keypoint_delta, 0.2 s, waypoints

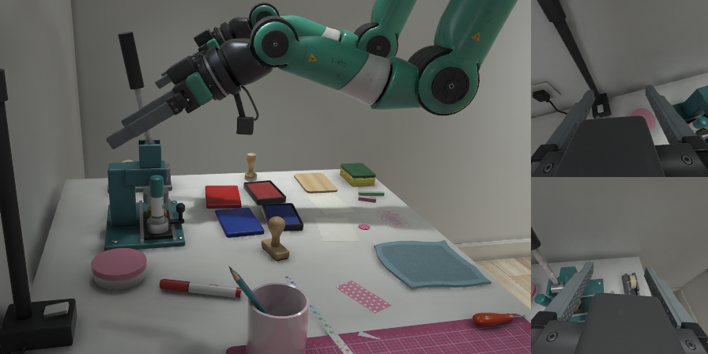R -204 209 1115, -84 54 -3, -4 0 100, 80. L -189 210 716, -84 54 -3, -4 0 100, 80. Base. Camera 491, 2 35 93, 100 -5 0

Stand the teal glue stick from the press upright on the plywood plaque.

R500500500 L500500500 B525452502
